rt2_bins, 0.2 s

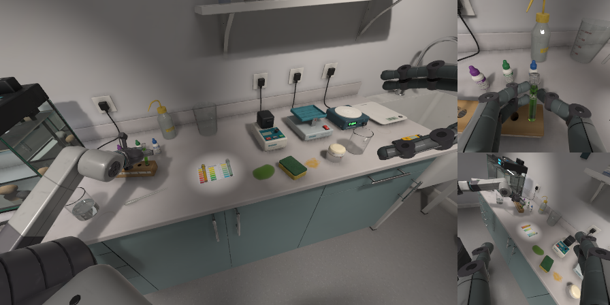R 473 -32 1297, 8 89 -45, 93 10 36, 126, tips 0 -75 146, 12 74 147, -12 74 147. L 413 644 1001, 73 45 -51, 53 -85 0, 8, tips 0 13 144, 12 -13 145, -12 -13 145. Camera 132 47 1443, 63 43 -65, 52 -85 -6

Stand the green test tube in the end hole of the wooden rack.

0 128 128 128 128 128 128 0 128 128 128 128 128 128 128 128 128 128 128 126 130 125 128 255 128 128 128 128 128 128 128 128 128
